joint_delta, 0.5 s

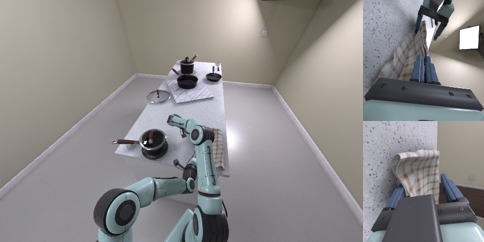R joints 42 44 26 70 -84 101 43, 307 -593 951, -61 -61 -51, -36 -37 86, 79. L joints -46 63 26 108 9 -49 -149, 203 -420 980, 36 -90 -24, -20 -32 93, 7. Torso joints 332. Camera 10 -61 1623, 48 -54 -69, -75 -67 0

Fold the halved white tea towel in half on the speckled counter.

R498510496482496496489501 L500502499499498499500493
